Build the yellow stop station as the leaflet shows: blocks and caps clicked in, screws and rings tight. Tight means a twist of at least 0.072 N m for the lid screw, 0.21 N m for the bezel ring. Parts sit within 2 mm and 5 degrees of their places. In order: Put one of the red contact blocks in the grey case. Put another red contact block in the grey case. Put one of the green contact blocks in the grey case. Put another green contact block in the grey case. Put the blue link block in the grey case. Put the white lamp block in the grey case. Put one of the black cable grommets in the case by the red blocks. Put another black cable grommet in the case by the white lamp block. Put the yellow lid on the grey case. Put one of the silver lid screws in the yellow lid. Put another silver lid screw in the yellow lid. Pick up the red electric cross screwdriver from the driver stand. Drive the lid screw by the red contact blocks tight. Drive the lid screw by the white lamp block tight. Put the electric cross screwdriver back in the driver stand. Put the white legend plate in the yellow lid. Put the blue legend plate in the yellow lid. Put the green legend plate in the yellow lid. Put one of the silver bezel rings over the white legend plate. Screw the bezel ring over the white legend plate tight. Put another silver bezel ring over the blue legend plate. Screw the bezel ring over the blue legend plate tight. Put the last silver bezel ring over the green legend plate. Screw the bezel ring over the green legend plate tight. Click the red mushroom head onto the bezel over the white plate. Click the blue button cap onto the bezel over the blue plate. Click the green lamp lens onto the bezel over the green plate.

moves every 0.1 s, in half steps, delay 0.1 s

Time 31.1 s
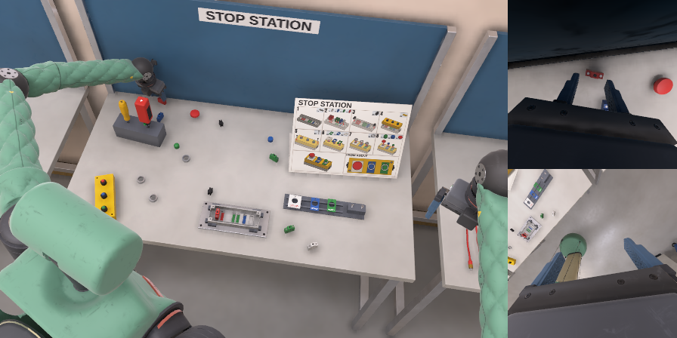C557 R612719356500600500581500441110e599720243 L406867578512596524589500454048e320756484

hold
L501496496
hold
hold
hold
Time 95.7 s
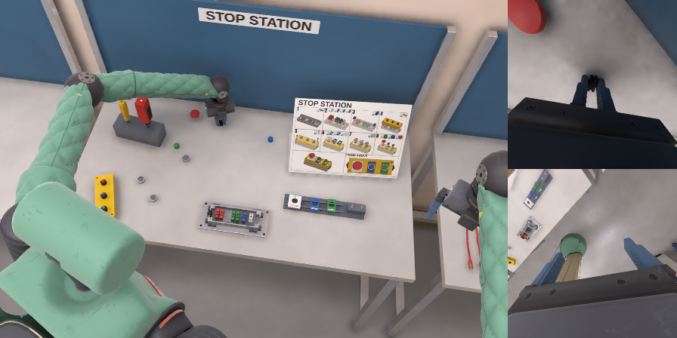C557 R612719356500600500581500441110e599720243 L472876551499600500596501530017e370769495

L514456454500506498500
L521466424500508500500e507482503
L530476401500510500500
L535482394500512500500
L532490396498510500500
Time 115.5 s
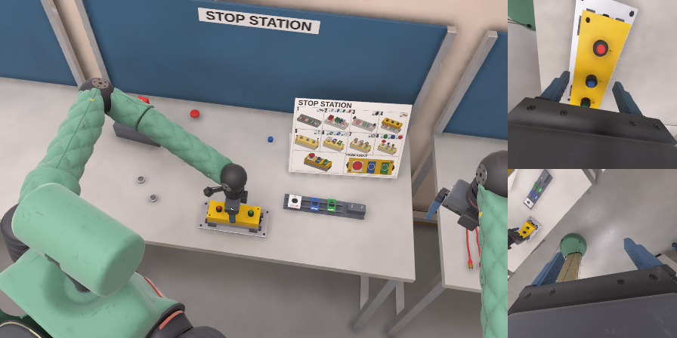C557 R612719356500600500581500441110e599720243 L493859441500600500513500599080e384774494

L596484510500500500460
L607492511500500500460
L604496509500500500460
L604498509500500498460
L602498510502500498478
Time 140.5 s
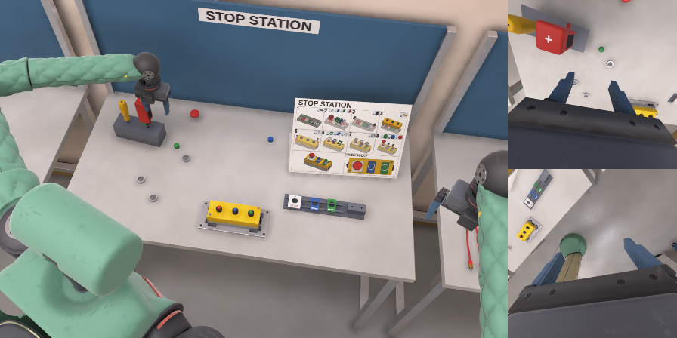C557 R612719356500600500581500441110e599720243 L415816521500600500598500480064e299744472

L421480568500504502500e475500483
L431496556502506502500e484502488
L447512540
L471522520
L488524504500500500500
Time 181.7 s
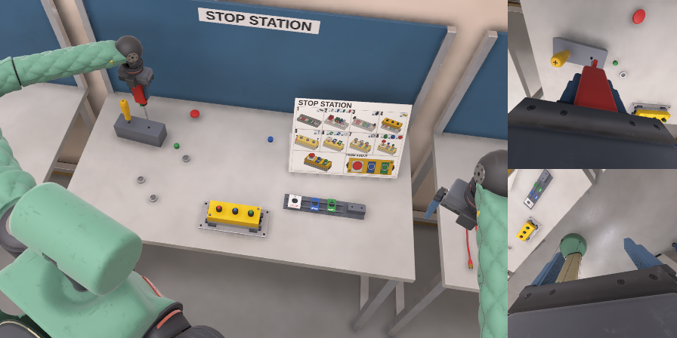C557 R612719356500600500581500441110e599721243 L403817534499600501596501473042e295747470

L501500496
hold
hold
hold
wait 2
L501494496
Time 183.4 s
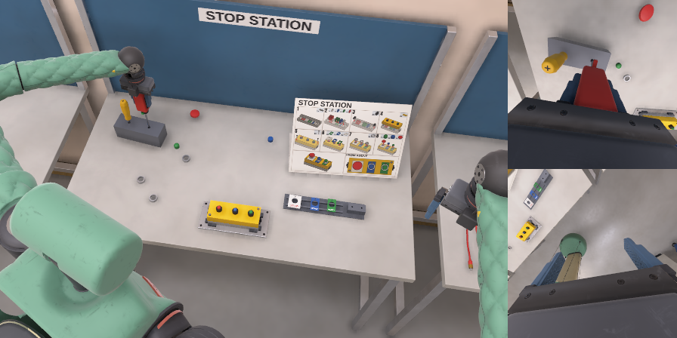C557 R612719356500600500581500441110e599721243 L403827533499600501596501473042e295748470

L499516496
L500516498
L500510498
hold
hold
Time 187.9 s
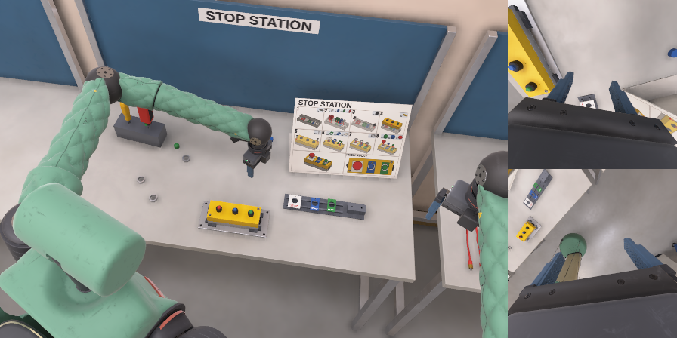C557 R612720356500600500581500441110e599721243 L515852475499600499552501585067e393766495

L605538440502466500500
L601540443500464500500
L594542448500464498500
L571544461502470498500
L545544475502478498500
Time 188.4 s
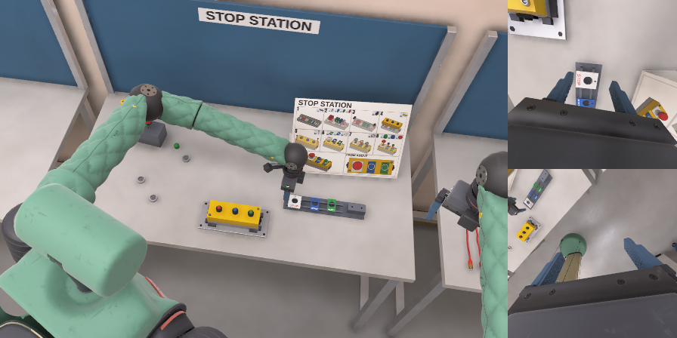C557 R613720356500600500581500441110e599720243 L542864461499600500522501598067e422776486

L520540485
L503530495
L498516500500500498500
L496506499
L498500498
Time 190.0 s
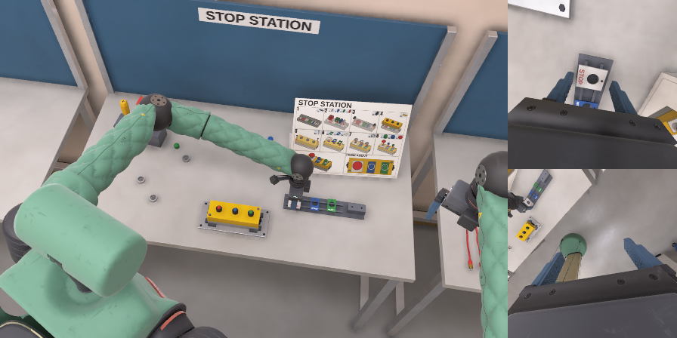C557 R612719356500600500581500441110e599720243 L545872460500600500517500599067e425781484

L497510496
L497512496500498500500
L498508498
L498504500
hold
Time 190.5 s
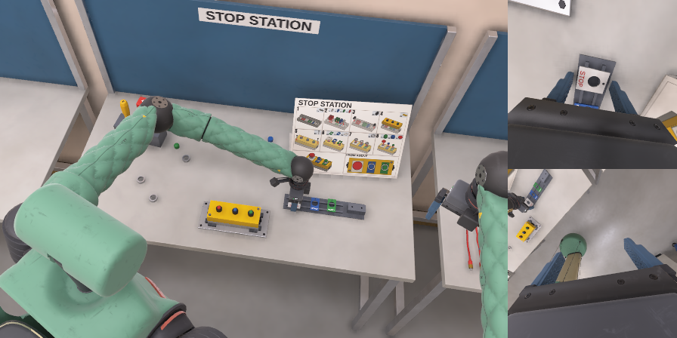C557 R612719356500600500581500441110e599720243 L545875459499600499516501599067e426782483

hold
L496498501500500500475
hold
hold
L498496498
hold
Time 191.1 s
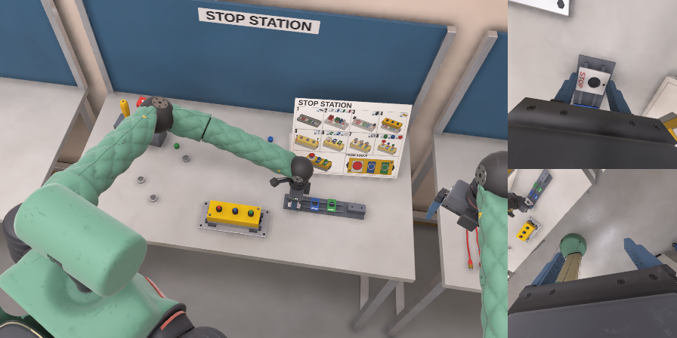C557 R612719356500600500581500441110e599720243 L545875459499600499516501599053e426783483

hold
L498494500
L496482501
L492466499
L476454501
L454452505
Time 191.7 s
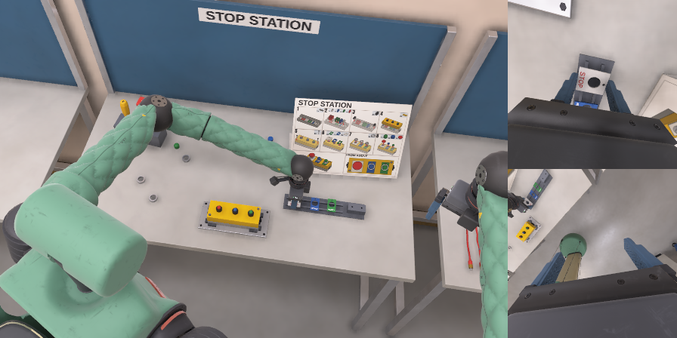C557 R612720356500600500581500441110e599720243 L544870459499600500516500599052e423779485

L428458506
L408462509
L398468511500498500500
L398472507e421478524
L402476496
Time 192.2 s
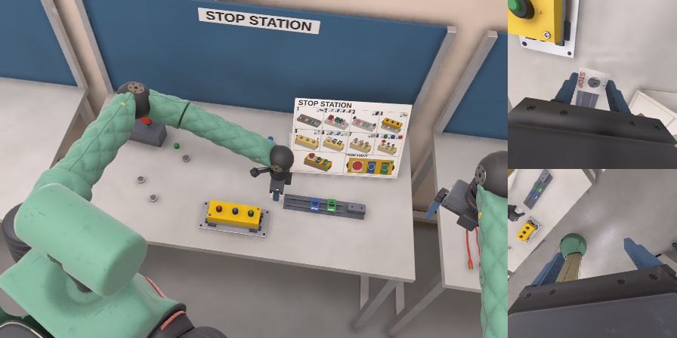C557 R612719356500600500581500441110e599720243 L522861461500600500515500599052e400773493

L405476485
L406476475
L406474467498498502500
L407474461
L411476454
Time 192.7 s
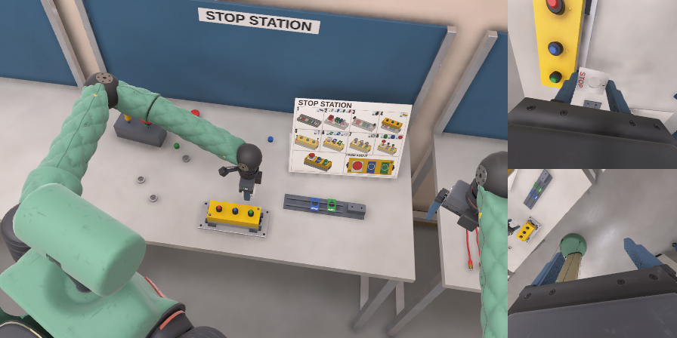C557 R612719356500600500581500441110e599721243 L497854455500600500514500599052e379769496

L412482450e448492501
L418492449e455498498
L438508460500498500500e467510497
L456520472e481514497
L478524485
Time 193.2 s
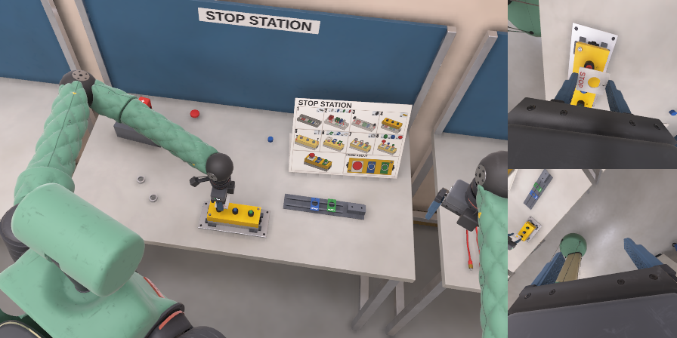C557 R612719356500600500581500441110e599721243 L477853443500600500513500599052e365769495

L493518495
L500512500
L498506500
hold
hold
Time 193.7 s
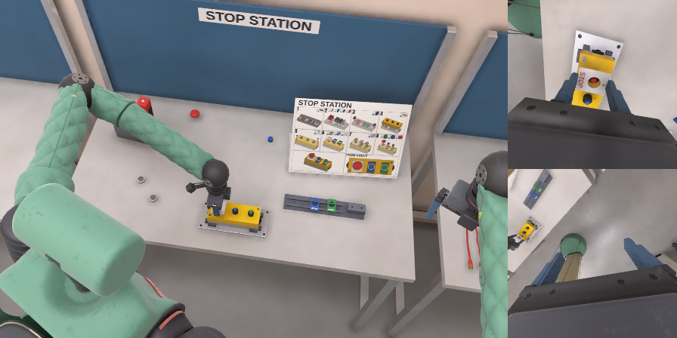C557 R612720356500600500581500441110e599721243 L476857442499600500513500599052e365771495

L498498498
hold
hold
hold
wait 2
L498498498
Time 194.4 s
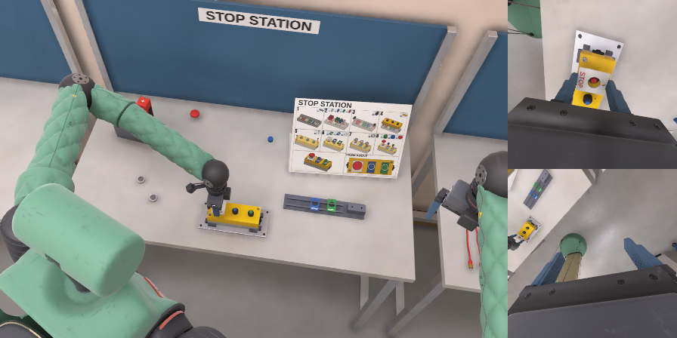C557 R612719356500600500581500441110e599721243 L476857442500600500513500599052e366771495

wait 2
L496508499500502500500
L494516499
L496512501
L500504500
L498500498
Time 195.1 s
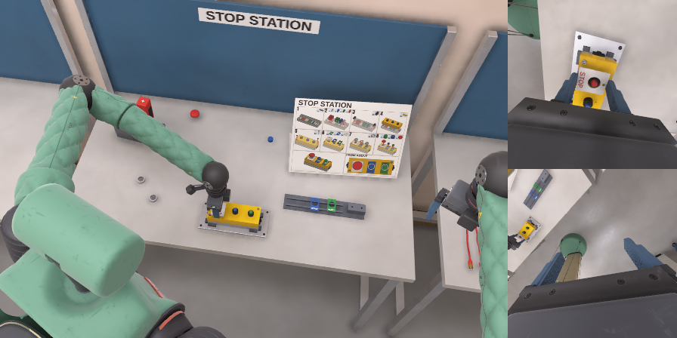C557 R612719356500600500581500441110e599721243 L476860442499600500514500599052e366772494

L496500499
L497502496
hold
L498504498
L498508498
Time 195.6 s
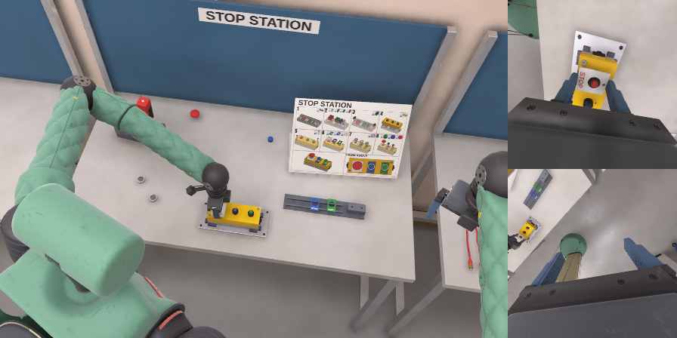C557 R612719356500600500581500441110e599721243 L476860442499600500514500599052e366773494

L498510498
L498510500
L498506500
L498502498
hold
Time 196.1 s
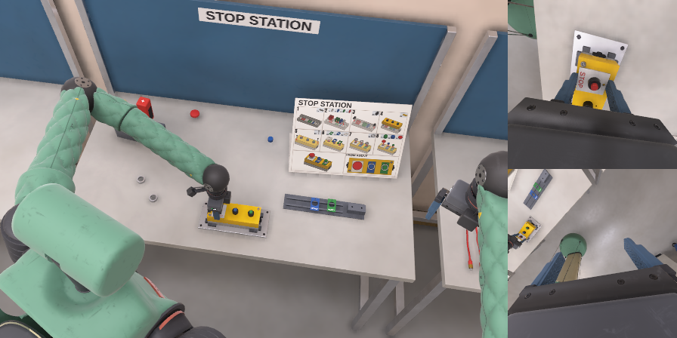C557 R612719356500600500581500441110e599721243 L476863442499600500514500599052e366774494

hold
L498502498500500500514
L498502498500500500507
hold
hold
L498488500
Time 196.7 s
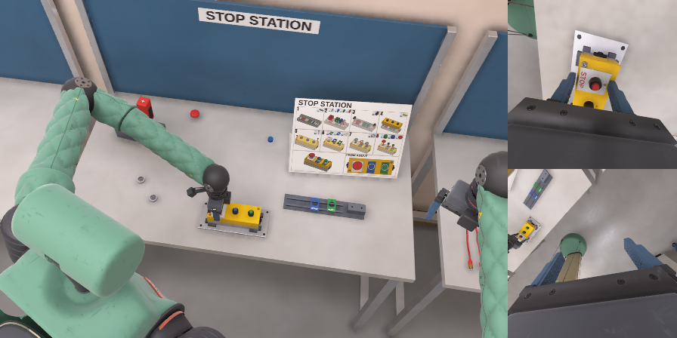C557 R612719356500600500581500441110e599721243 L476863442499600500514500599059e367774494

L496466501
L508452503
L529456504e535480505
L555470506500502500508e561484505
L582486510
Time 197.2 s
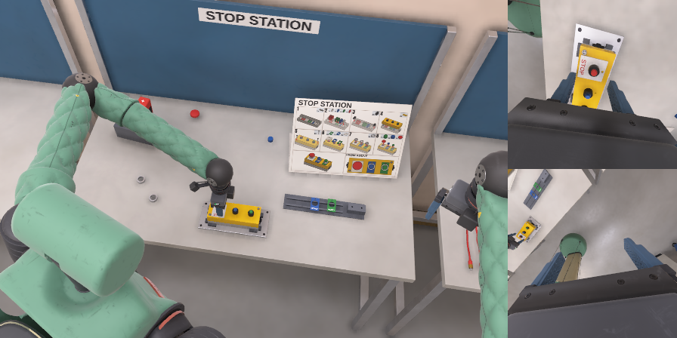C557 R612719356500600500581500441110e599721243 L483854443499600500514501599059e372769495

L597498514
L601504516
L602506518
L598510518
L596510519e592510483
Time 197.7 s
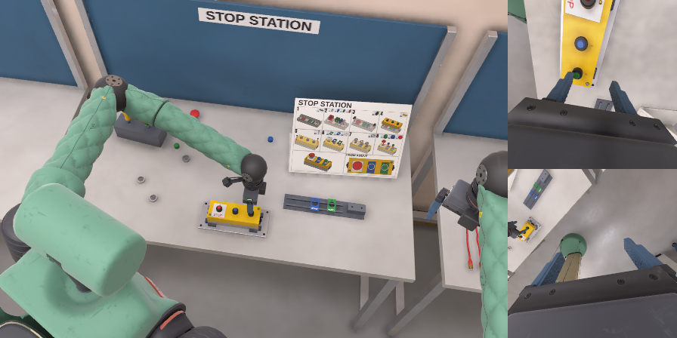C557 R613720356500600500581500441110e599720243 L511856448499600499515501599067e396772494

L597510516
L597508514
L593508513
L597508514
L595510517
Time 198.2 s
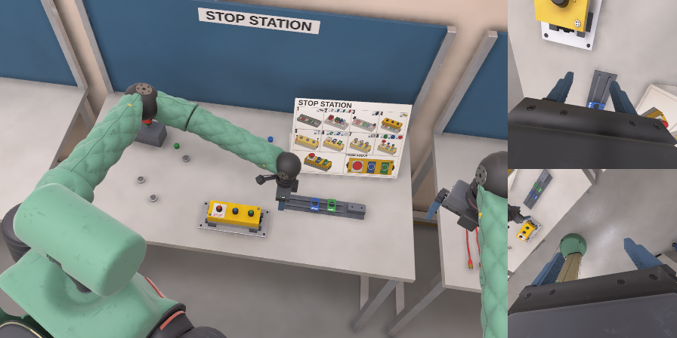C557 R612720356500600500581500441110e599720243 L538859452499600499515501599067e420775487

L593512517
L593518517
L585526514
L564536511502498498500
L537538507
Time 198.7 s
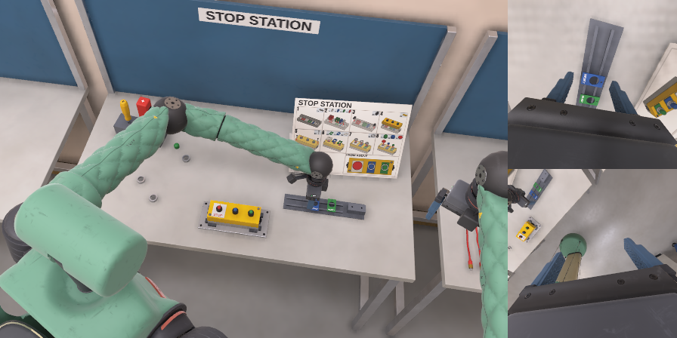C557 R613720356500600500581500441110e599720243 L562866457499600499514501599067e440779477

L512532502
L498524500
L494512501
L496504499
hold
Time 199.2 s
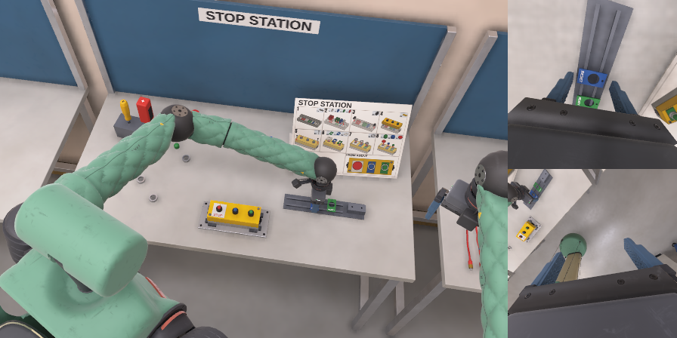C557 R612719356500600500581500441110e599720243 L564872457499600500514500599067e442783475

hold
hold
L496496501
hold
hold
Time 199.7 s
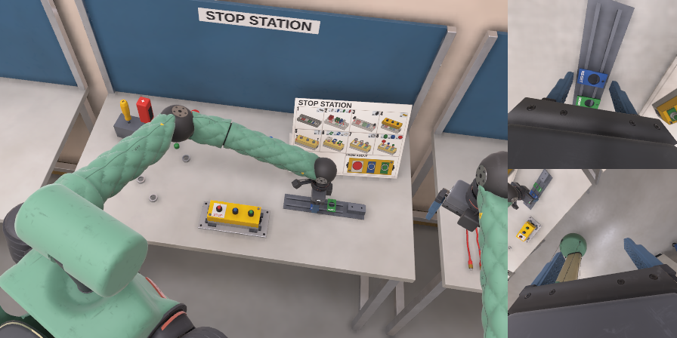C557 R612720356500600500581500441110e599720243 L564872457499600500514500599067e442783475

L496496501
L496494501
hold
hold
L496498501
hold
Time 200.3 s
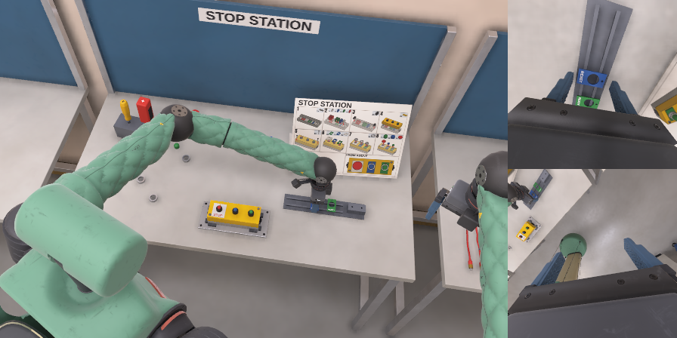C557 R612719356500600500581500441110e599720243 L564872457500600500514500599067e442783475

L498504498
L501510496
L501512496
L500508498
L498504498
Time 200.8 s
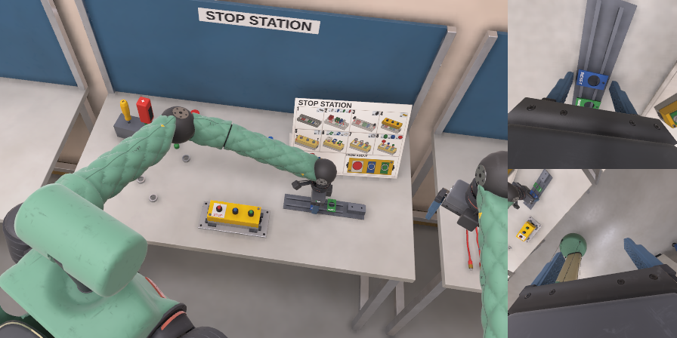C557 R612720356500600500581500441110e599720243 L564875457499600500514500599067e443784474

L498502498
L498498498500500500475
hold
hold
hold
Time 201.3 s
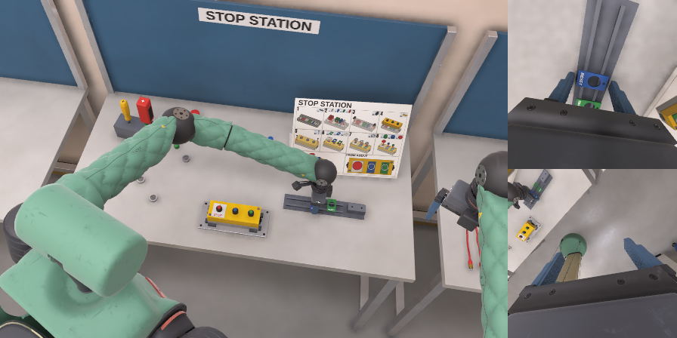C557 R612719356500600500581500441110e599720243 L564875457499600500514500599053e443784474

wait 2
L496494499
L496482501
L494466501
L475454496
L450448489
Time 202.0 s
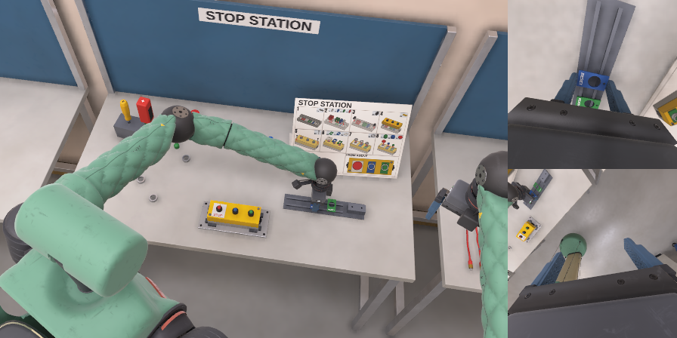C557 R612720356500600500581500441110e599720243 L563871456499600500514500599052e440781476

L423452485
L410460481
L402466480
L400472480e436484529
L400478480
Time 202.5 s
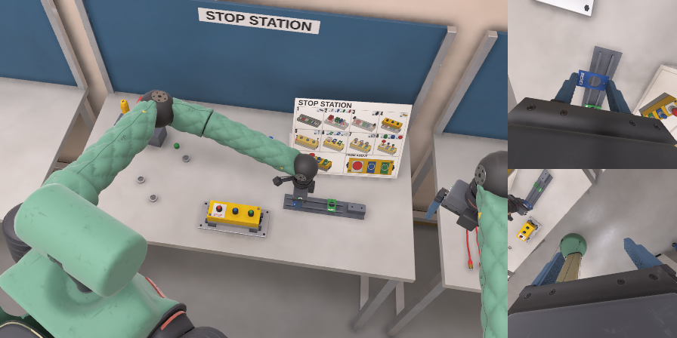C557 R612719356500600500581500441110e599720243 L542860452500600500514500599052e420775487

L402478478
L400478478
L398474480
L396474481
L400476478
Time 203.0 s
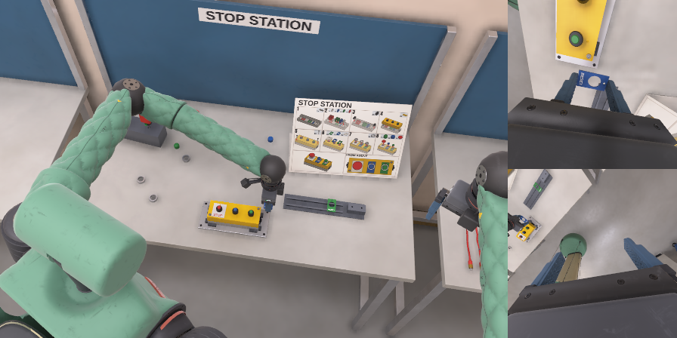C557 R612719356500600500581500441110e599720243 L515854446500600500514500599052e398771493

L402480478e433490512
L406486479e435490509
L425502485e452504503
L446518490e468512501
L471524494e490516497
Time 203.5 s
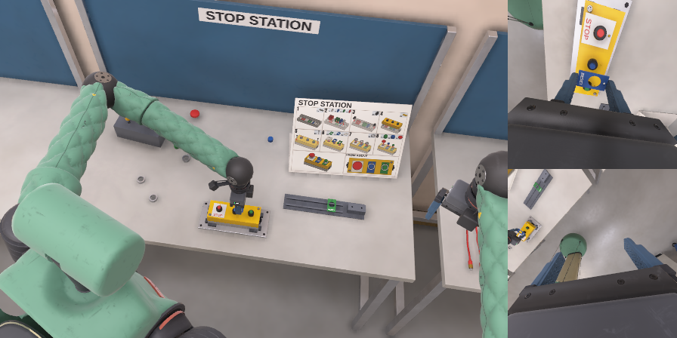C557 R612719356500600500581500441110e599721243 L492852440500600500514500599052e381770495

L490518499e502512498
L498512498
L500508498
L498504498
hold
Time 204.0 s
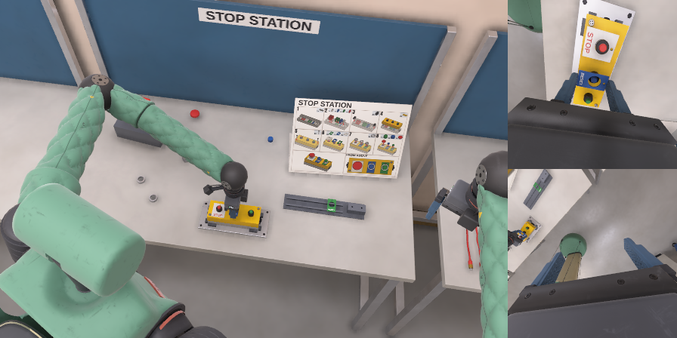C557 R612720356500600500581500441110e599720243 L491856440499600500514500599052e381772495

hold
hold
hold
hold
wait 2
L498500498
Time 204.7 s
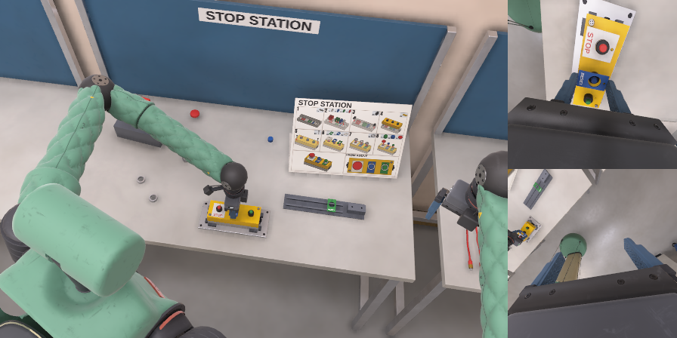C557 R612720356500600500581500441110e599720243 L490857440499600500514500599052e381772495

hold
hold
hold
L500506500500498500500
L502516500
L502514500
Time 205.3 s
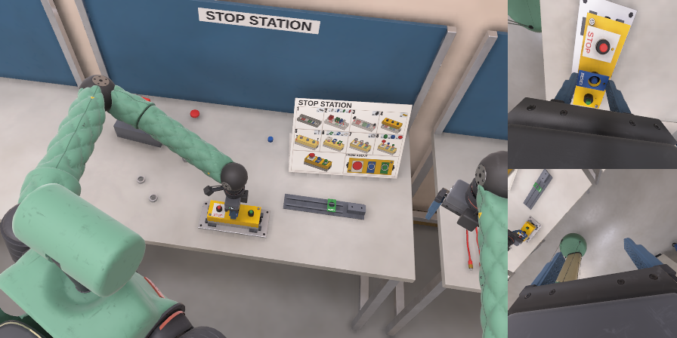C557 R612719356500600500581500441110e599720243 L491858440499600500513500599052e381773495

hold
L496500499500500498500
L494502499
L495502497
L499500496
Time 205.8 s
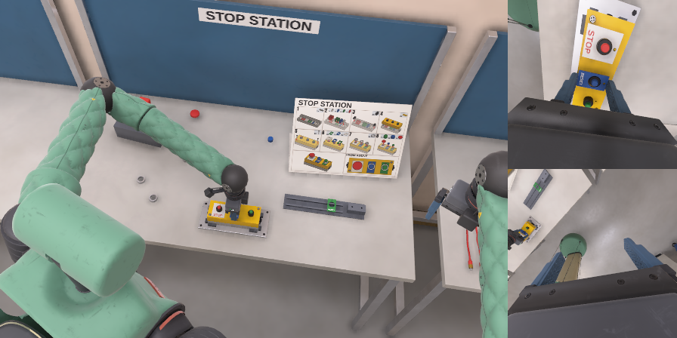C557 R612719356500600500581500441110e599720243 L491860440500600500513500599052e381774494

L500504498
L498508500
L498510500
L498510500
hold
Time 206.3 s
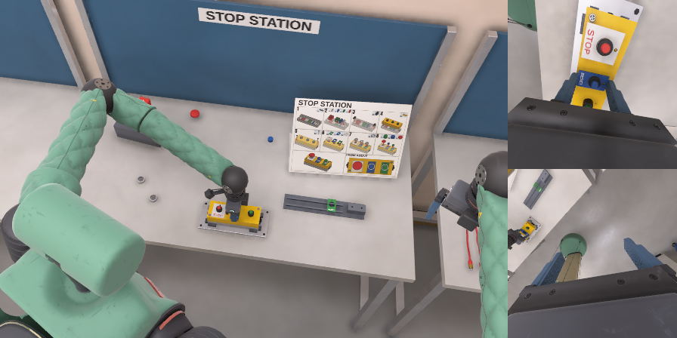C557 R612719356500600500581500441110e599720243 L491863440500600499513501599052e381776494

hold
hold
L498502498500500500514
L498502498500500500507
hold
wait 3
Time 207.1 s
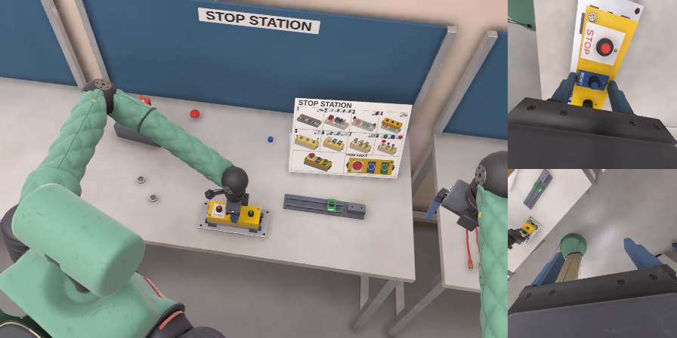C557 R612719356500600500581500441110e599720243 L491863440499600500513501599060e382776494

L498488498
L498466498
L508452503
L527454506e531474504
L556470510500500500508
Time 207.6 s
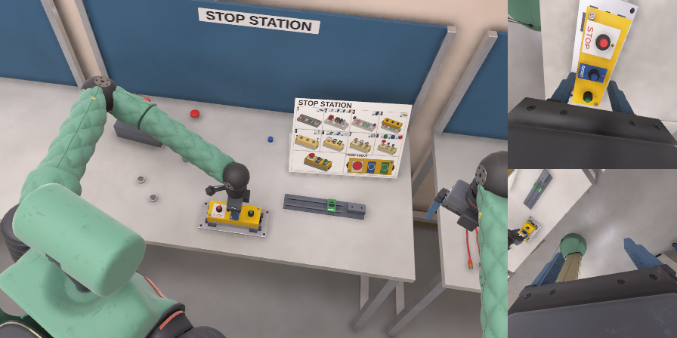C557 R612719356500600500581500441110e599720243 L494855440500600499513501599059e384771495

L583486514
L595500517
L597508516
L595510517
L593508515
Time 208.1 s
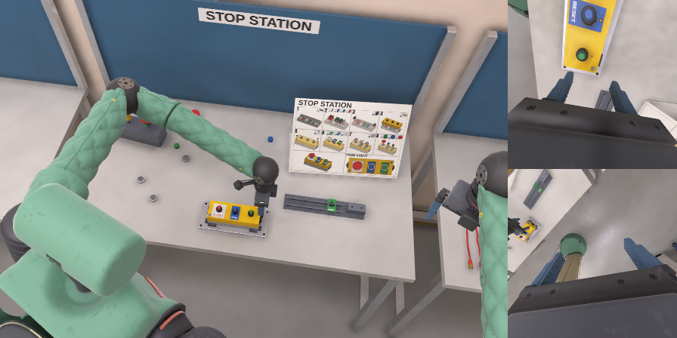C557 R613720356500600500581500441110e599720243 L520856445499600499513501599067e405773492

L595506515
L599508514
L601510516e594508464
L597512516
L600512518
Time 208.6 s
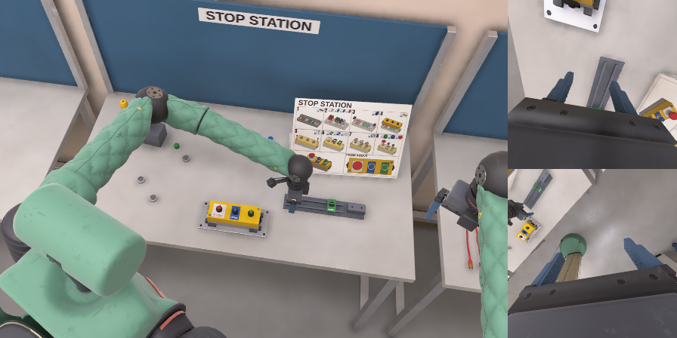C557 R612719356500600500581500441110e599720243 L547859450499600499513501599067e428775484

L601514516
L601514516
L595518515
L585524514
L562532511502498498500
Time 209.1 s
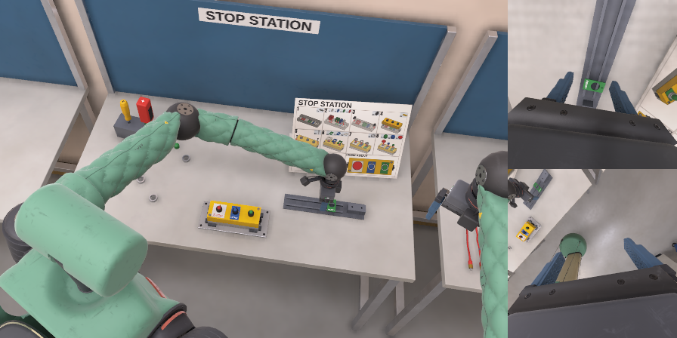C557 R612720356500600500581500441110e599720243 L574865454499600499513501599067e451779470

L535534507
L511530505
L498520502
L496510501
hold
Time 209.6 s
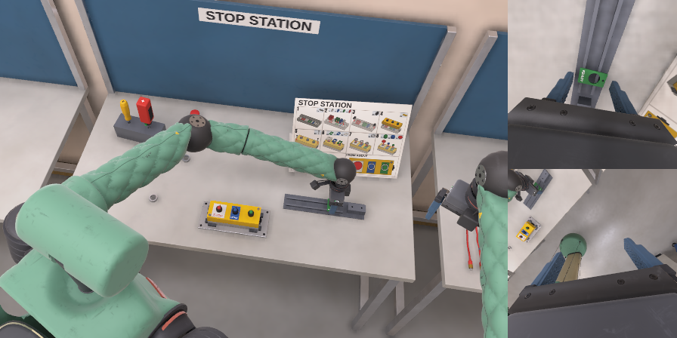C557 R612719356500600500581500441110e599720243 L579872455499600499512501599067e456783466

hold
L498498500
hold
hold
L498502498500502500500
